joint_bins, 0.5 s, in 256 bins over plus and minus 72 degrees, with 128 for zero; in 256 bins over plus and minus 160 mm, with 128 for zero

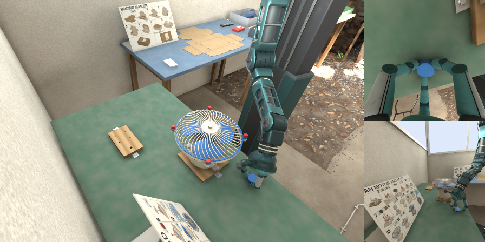R joints -69 4 72 -16 -38 -154, 232 342 797, 0 0 -100, -61 -80 0, 34, tips 0 -23 152, 23 13 152, -24 14 152. Torso joints 828. Base. Camera 671 594 1479, -31 -65 -69, -92 38 5

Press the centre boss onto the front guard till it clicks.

129 122 165 135 98 118 34 128 128 128 128 128 128 128 128 128 128 128 128 128
